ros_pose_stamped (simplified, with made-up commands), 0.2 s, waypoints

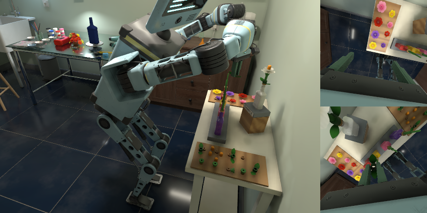R 480 35 1055, 0 -2 -100, -55 -83 2, 17. L 432 305 1079, 0 0 -100, -1 -100 0, 110. Base. Camera 429 -973 1479, -25 80 -55, 95 31 1
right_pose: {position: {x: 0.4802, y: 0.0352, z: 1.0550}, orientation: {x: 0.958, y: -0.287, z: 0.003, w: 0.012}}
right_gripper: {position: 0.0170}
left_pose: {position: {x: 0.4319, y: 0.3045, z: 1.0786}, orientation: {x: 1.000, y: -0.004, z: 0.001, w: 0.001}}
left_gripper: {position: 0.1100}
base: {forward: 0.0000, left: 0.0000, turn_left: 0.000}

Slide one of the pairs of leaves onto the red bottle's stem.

right_pose: {position: {x: 0.4660, y: 0.0821, z: 1.0500}, orientation: {x: 0.971, y: -0.237, z: 0.003, w: 0.011}}
right_gripper: {position: 0.0122}
left_pose: {position: {x: 0.4315, y: 0.3047, z: 1.0785}, orientation: {x: 1.000, y: -0.004, z: 0.001, w: 0.002}}
